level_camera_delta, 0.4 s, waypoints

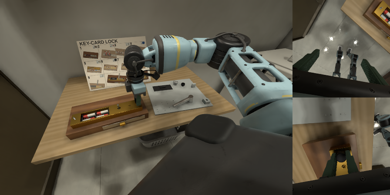R -42 359 359, 0 100 0, 35 0 -94, 23. L -292 167 22, 0 100 0, 76 0 65, 110. Base. Head -40 43. Camera 450, 0 69 73, 100 0 0

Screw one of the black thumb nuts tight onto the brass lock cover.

R499499501500430500513 L500500500 B500500500
